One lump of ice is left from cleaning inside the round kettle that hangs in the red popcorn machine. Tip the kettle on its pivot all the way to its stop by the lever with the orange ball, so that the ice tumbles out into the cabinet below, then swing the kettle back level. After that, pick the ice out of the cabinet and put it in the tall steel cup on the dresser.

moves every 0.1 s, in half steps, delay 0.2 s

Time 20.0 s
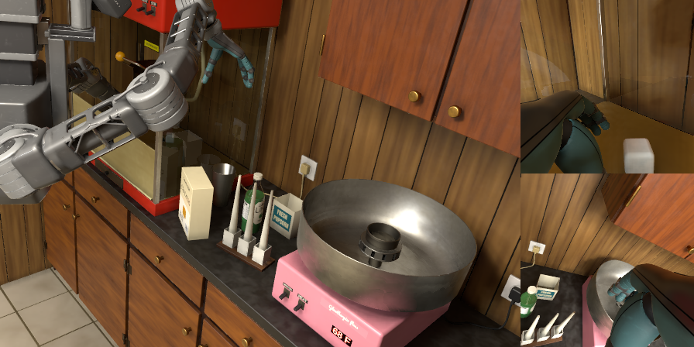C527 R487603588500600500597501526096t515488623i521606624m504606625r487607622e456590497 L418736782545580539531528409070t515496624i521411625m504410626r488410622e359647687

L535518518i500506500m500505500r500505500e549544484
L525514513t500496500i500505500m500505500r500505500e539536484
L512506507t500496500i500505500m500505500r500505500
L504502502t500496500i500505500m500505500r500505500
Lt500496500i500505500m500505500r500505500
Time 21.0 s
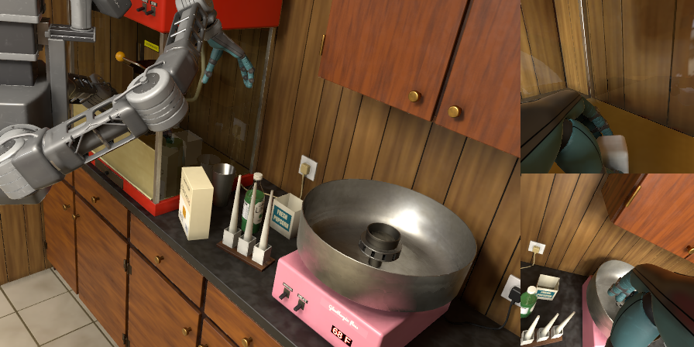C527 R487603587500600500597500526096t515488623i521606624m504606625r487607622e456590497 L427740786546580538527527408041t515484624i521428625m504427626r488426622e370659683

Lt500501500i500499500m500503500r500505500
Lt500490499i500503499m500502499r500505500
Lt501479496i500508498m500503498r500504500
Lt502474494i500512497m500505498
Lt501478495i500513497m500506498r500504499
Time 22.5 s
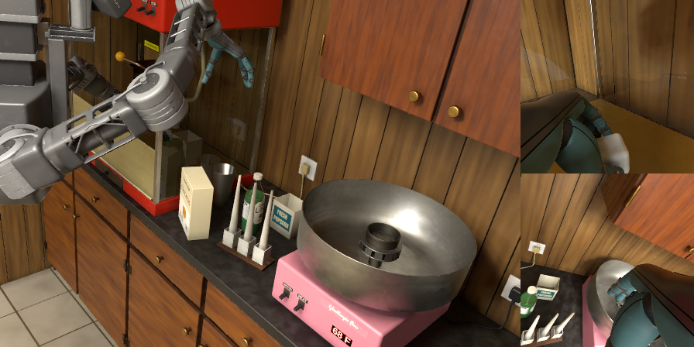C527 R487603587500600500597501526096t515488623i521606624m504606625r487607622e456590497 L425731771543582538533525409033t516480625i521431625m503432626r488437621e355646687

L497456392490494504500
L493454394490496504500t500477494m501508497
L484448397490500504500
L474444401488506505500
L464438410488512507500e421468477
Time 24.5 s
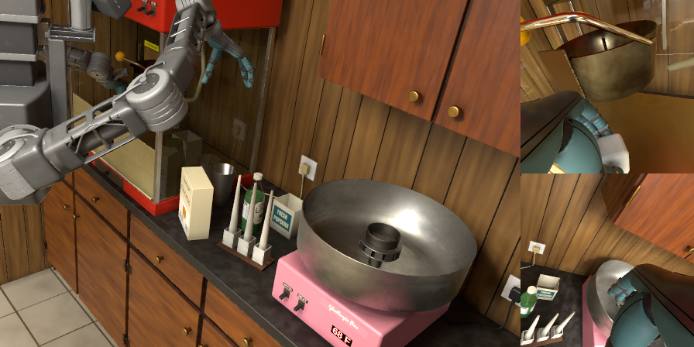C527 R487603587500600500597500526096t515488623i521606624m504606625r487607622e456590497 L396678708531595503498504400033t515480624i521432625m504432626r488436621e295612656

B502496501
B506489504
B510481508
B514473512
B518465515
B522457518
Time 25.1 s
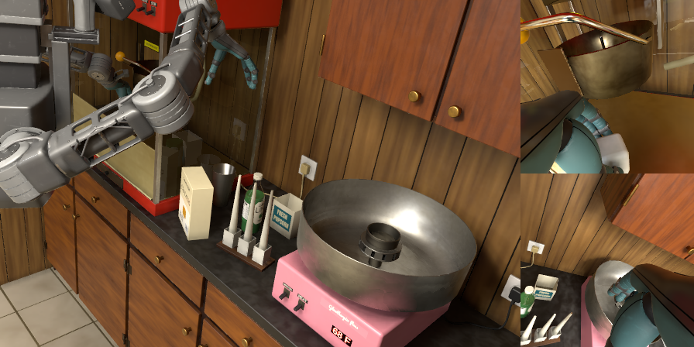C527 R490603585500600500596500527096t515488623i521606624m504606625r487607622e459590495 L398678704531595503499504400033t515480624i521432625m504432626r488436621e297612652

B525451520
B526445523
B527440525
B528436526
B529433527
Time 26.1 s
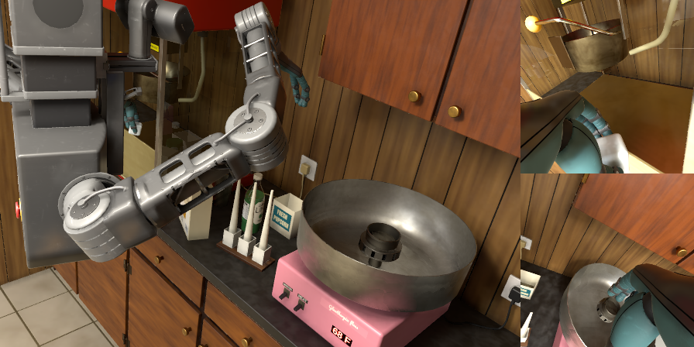C527 R525603558500600499590501543096t515488623i521606624m504606625r487607622e507590465 L413678660530595508516504401033t515480624i521432625m504432626r488436621e321612595

B518438525
B516442523
B513448520
B510454517
B508462514
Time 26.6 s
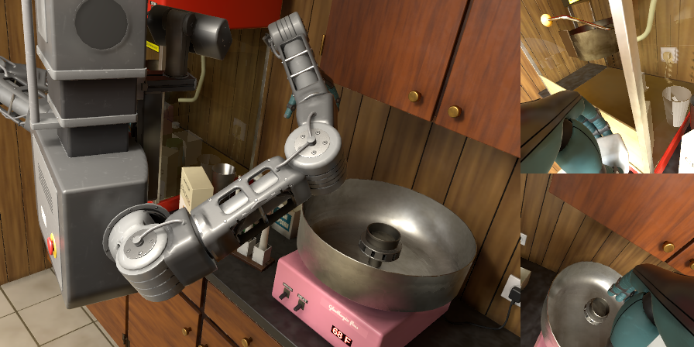C527 R541603544500600499586500550096t515488623i521606624m504606625r487607622e533590449 L422678635529595511524504403033t515480624i521432625m504432626r488436621e336612561

B507470512
Lt502477494 B504479508
B502488505
hold
hold
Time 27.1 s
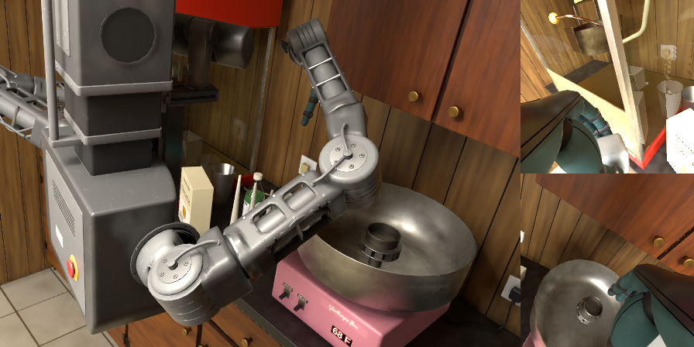C527 R549603536500600499584500554096t515488623i521606624m504606625r487607622e547590441 L426678622529595512529504404033t515480624i521432625m504432626r488436621e345612543

hold
hold
hold
L528506505502508506500
L556510512504518510500
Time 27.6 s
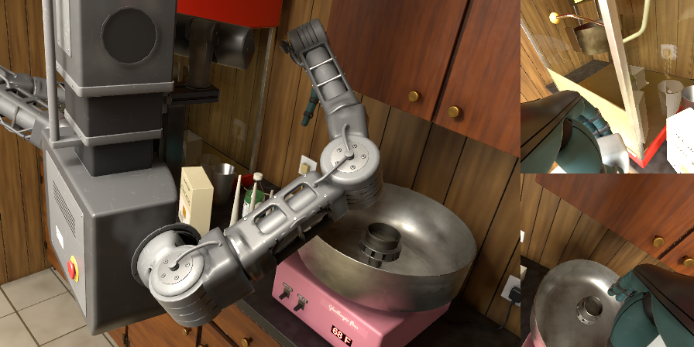C527 R549603536500600499584500554096t515488623i521606624m504606625r487607622e548590440 L425678622528595512529504404033t515480624i521432625m504432626r488436621e345612542

L583514524507526516500
L591516534507530520500
L600518544507534522500
L602518554507534522500
L597518562507534522500
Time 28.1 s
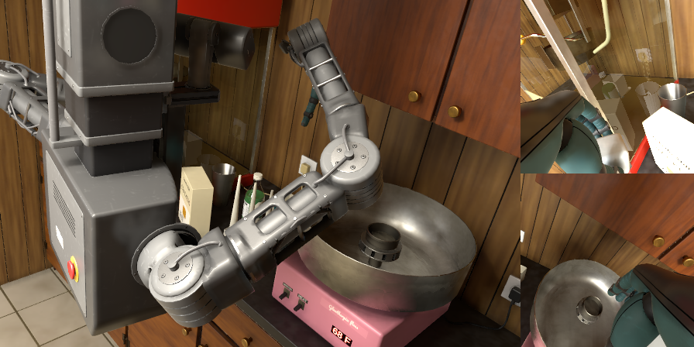C527 R549603536500600499584500554096t515488623i521606624m504606625r487607622e548590440 L442682627519598512509510401033t516480624i521432625m504432626r488436621e352614557

L593520568505534522500
L583522576505534522500
L578526583505534522500
L572528591505534520500
L568530593503532520500
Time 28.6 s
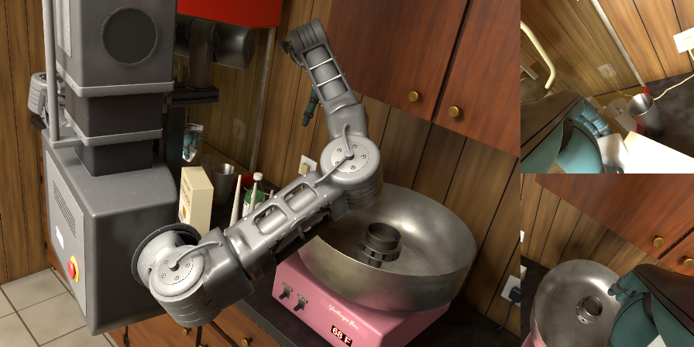C527 R549603536500600499584500554096t515488623i521606624m504606625r487607622e548590440 L465687644503599513477513404033t516480624i521432625m504432626r488436621e371626579

L560532597503532518500
L558534601505530518500
L554536602505530518500e601544528
L552538600503528516500e609536523
L546536594503524514500
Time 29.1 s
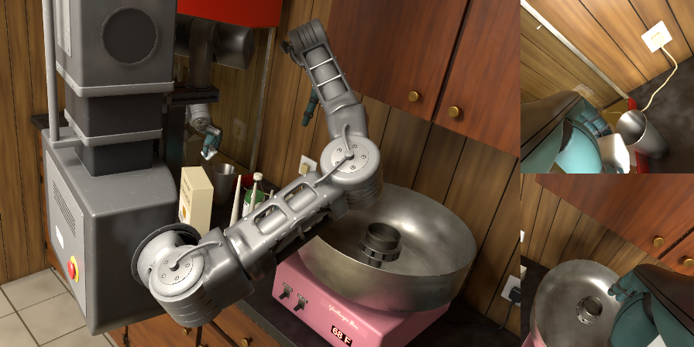C527 R549603536500600499584500554096t515488623i521606624m504606625r487607622e548590440 L481696668490598517449509414033t516480624i521432625m504432626r488436621e393641591

L538538582504520510500
L531534561504514506500
L520528543504508504500
L511514524
hold
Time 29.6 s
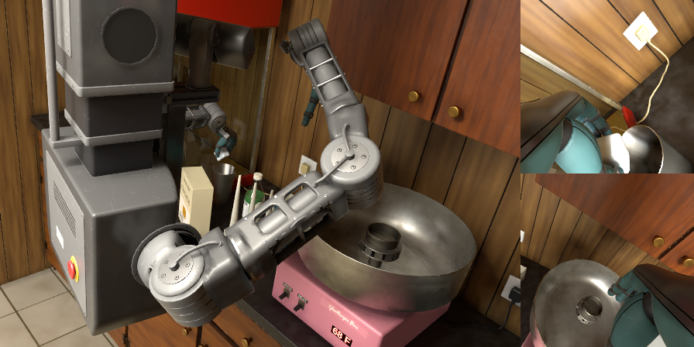C527 R549603536500600499584500554096t515488623i521606624m504606625r487607622e548590440 L491705688483596520434504425033t516480624i521432625m504432626r488436621e420649594

hold
hold
hold
L510516498
L518534499
L520550497
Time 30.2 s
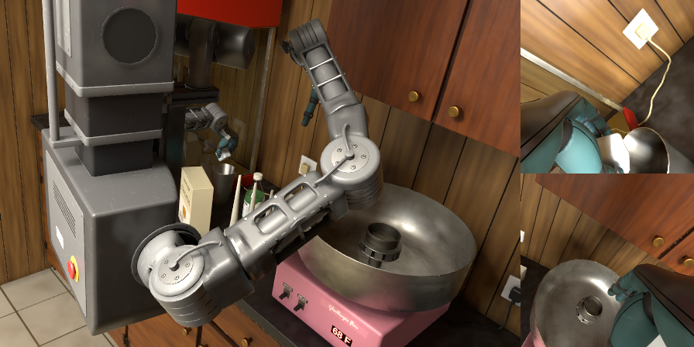C527 R549603536500600499584500554096t515488623i521606624m504606625r487607622e548590440 L492706690483596522434505425033t516480624i521432625m504432626r488436621e426650594

L512550501
L504544500
L502532500
L500518500
Lt500477494r500500501
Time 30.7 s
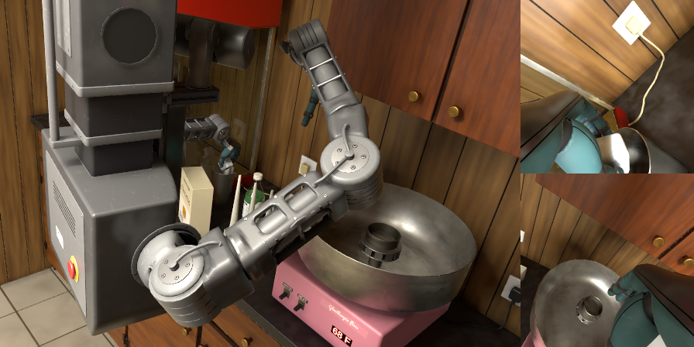C527 R549603536500600499584500554096t515488623i521606624m504606625r487607622e548590440 L495717689483596521434505425033t516480624i521432625m504432626r488436621e433654592

hold
hold
Lt501477494r500502500
Lt501482496i499510497m500507498r500501500
Lt500494499i500504499m500502499
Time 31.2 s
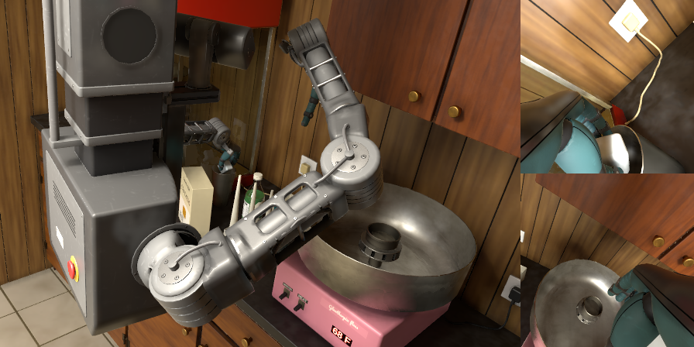C527 R549603536500600499584500554096t515488623i521606624m504606625r487607622e548590440 L495719689483596522434505425033t515480624i521432625m504431626r488436622e434655591

Lt500501500i500499500m500499500r500499500
Lt500503500i500497500m500497500r500496500
Lt500504500i500495500m500495500r500494500
Lt500510500i500488500m500488500r500483499
Lt500506500i500490500
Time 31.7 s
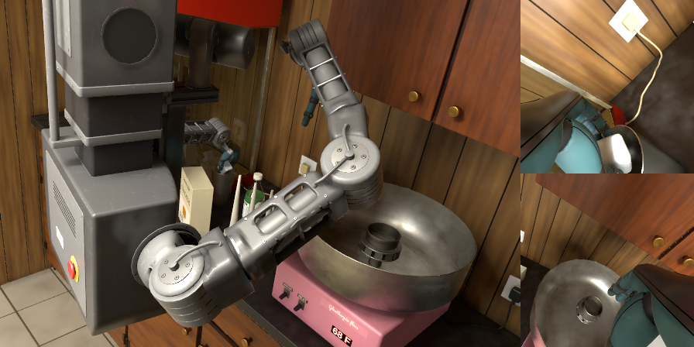C527 R549603536500600499584500554096t515488623i521606624m504606625r487607622e548590440 L495719689483596522434505425037t515482625i521430625m504430626r487435622e434655591

Lt500502500i500494500m500494499
hold
hold
hold
hold
L500496500
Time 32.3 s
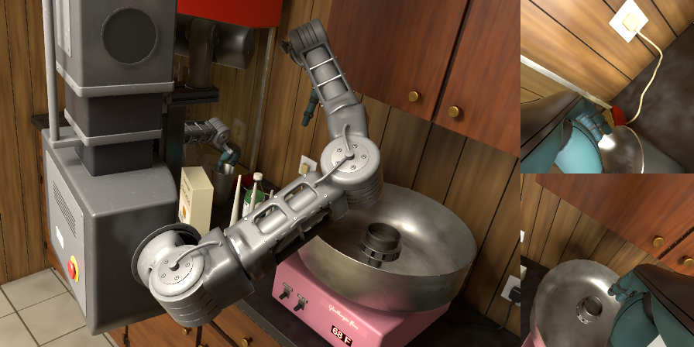C527 R549603536500600499584500554096t515488623i521606624m504606625r487607622e548590440 L495719689483596522434505425054t515488625i521419625m504419625r487418621e434655591

L500484500
L500466498
L500444492
L499428486
L495418480e447464514
L491420474
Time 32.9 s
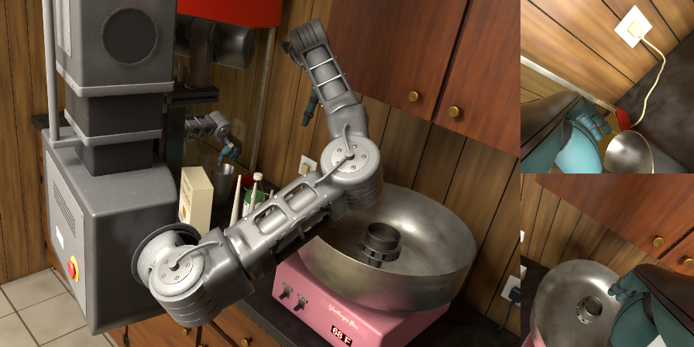C527 R549603536500600499584500554096t515488623i521606624m504606625r487607622e548590440 L496711688483596522434505425054t515488625i521419625m504419625r487418621e430653592

L489434474
L491454478
L495474488
L498490496
hold
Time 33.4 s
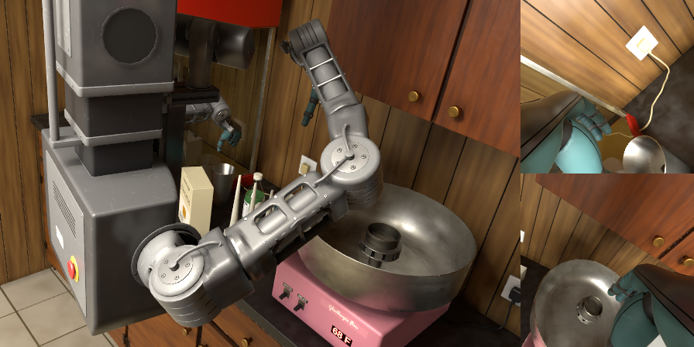C527 R549603536500600499584501554096t515488623i521606624m504606625r487607622e548590440 L494695683483596522434505425054t515488625i521419625m504419625r487418621e418646595

hold
hold
hold
hold
hold
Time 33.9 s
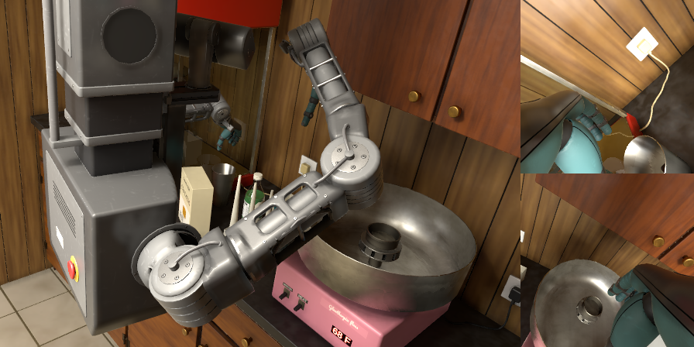C527 R549603536500600499584500554096t515488623i521606624m504606625r487607622e548590440 L493694682483596522434505425054t515488625i521419625m504419625r487418621e417645595

hold
hold
hold
hold
hold
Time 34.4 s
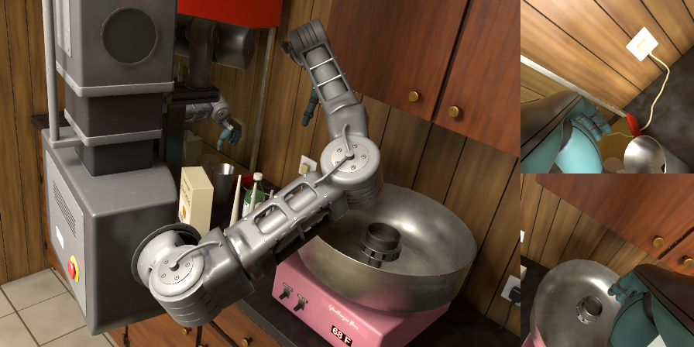C527 R549603536500600499584500554096t515488623i521606624m504606625r487607622e548590440 L493694682483596522434505425054t515488625i521419625m504419625r487418621e417645595

done
